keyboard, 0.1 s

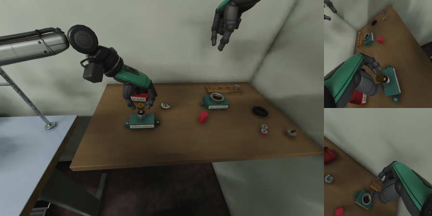R 175 111 417, 0 100 0, -15 0 99, 15, tips 15 25 124, 15 68 125, 6 44 74, -10 40 66, -22 39 60. L -61 273 305, -2 100 1, -95 -1 -31, 31, tips 15 -24 124, 24 -70 125, 6 -70 125, -10 -40 66, -22 -39 59. Base. Camera 1229, 2 68 73, 100 -3 0

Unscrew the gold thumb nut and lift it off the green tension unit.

L> e12
